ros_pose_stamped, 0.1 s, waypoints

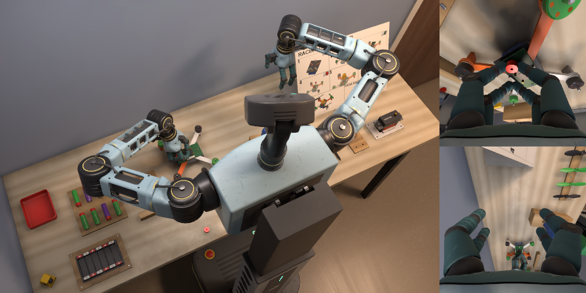R 423 -281 270, 0 0 -100, -100 1 0, 85, tips 19 -51 131, 19 50 131, -19 51 131, -19 -50 131. L 377 125 61, -20 -24 -95, 80 -60 -1, 13, tips 19 13 131, 19 -16 131, -19 -6 130, -19 6 130. Base. Camera -325 367 1477, 42 -24 -88, -45 -89 3
right_pose: {position: {x: 0.4228, y: -0.2813, z: 0.2695}, orientation: {x: -0.704, y: 0.710, z: 0.001, w: 0.001}}
right_gripper: {position: 0.0853}
right_thumb: {thumb_x: 0.0186, thumb_y: -0.0511, thumb_z: 0.1310}
right_index: {index_x: 0.0186, index_y: 0.0505, index_z: 0.1312}
right_middle: {middle_x: -0.0186, middle_y: 0.0506, middle_z: 0.1314}
right_ring: {ring_x: -0.0186, ring_y: -0.0504, ring_z: 0.1312}
left_pose: {position: {x: 0.3768, y: 0.1247, z: 0.0607}, orientation: {x: 0.884, y: 0.441, z: -0.143, w: 0.063}}
left_gripper: {position: 0.0127}
left_thumb: {thumb_x: 0.0187, thumb_y: 0.0131, thumb_z: 0.1308}
left_index: {index_x: 0.0186, index_y: -0.0158, index_z: 0.1307}
left_middle: {middle_x: -0.0186, middle_y: -0.0056, middle_z: 0.1303}
left_ring: {ring_x: -0.0186, ring_y: 0.0058, ring_z: 0.1303}
base: {forward: 0.0000, left: 0.0000, turn_left: 0.000}

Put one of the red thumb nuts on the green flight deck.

right_pose: {position: {x: 0.4231, y: -0.2804, z: 0.2696}, orientation: {x: -0.704, y: 0.710, z: 0.001, w: 0.000}}
right_gripper: {position: 0.0855}
right_thumb: {thumb_x: 0.0186, thumb_y: -0.0509, thumb_z: 0.1311}
right_index: {index_x: 0.0186, index_y: 0.0513, index_z: 0.1311}
right_middle: {middle_x: -0.0186, middle_y: 0.0514, middle_z: 0.1312}
right_ring: {ring_x: -0.0186, ring_y: -0.0506, ring_z: 0.1312}
left_pose: {position: {x: 0.3701, y: 0.1348, z: 0.0602}, orientation: {x: 0.986, y: 0.060, z: -0.157, w: 0.003}}
left_gripper: {position: 0.0007}
left_thumb: {thumb_x: 0.0188, thumb_y: 0.0051, thumb_z: 0.1281}
left_index: {index_x: 0.0186, index_y: -0.0023, index_z: 0.1256}
left_middle: {middle_x: -0.0186, middle_y: 0.0051, middle_z: 0.1254}
left_ring: {ring_x: -0.0186, ring_y: -0.0049, ring_z: 0.1254}
base: {forward: -0.0005, left: 0.0003, turn_left: 0.000}
